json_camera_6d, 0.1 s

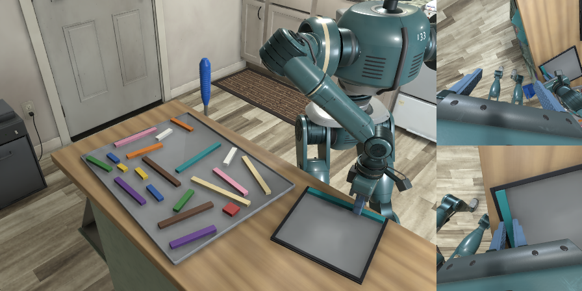R 368 160 994, 1 81 59, -56 49 -66, 16. L 641 -58 789, 0 81 59, -99 9 -12, 110. Base. Camera 1602, 0 -81 -59
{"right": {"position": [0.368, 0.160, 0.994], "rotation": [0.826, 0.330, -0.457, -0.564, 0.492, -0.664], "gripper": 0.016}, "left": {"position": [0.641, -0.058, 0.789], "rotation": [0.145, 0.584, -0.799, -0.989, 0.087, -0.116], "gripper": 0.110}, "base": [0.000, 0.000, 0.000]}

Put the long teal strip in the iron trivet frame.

{"right": {"position": [0.369, 0.159, 0.996], "rotation": [0.826, 0.331, -0.456, -0.564, 0.492, -0.663], "gripper": 0.010}, "left": {"position": [0.642, -0.058, 0.789], "rotation": [0.145, 0.584, -0.799, -0.989, 0.087, -0.117], "gripper": 0.110}, "base": [0.000, 0.000, 0.000]}
